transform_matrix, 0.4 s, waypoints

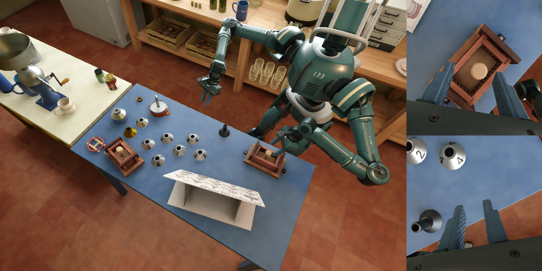R 513 -251 174, 40 10 -91, 26 -97 0, 25. L 372 172 176, 36 -21 -91, -49 -87 0, 52. Base. Camera 940 472 1152, -27 -46 -85, -87 50 0
right matrix: 0.880 0.262 0.397 0.513 0.240 -0.965 0.105 -0.251 0.410 0.003 -0.912 0.174; gripper: 0.025
left matrix: 0.793 -0.492 0.360 0.372 -0.446 -0.871 -0.208 0.172 0.416 0.004 -0.910 0.176; gripper: 0.052
base: 0.000 0.000 0.000

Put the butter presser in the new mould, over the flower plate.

right matrix: 0.880 0.262 0.397 0.513 0.240 -0.965 0.104 -0.250 0.410 0.004 -0.912 0.174
left matrix: 0.795 -0.493 0.355 0.372 -0.449 -0.870 -0.204 0.252 0.409 0.003 -0.913 0.206; gripper: 0.110
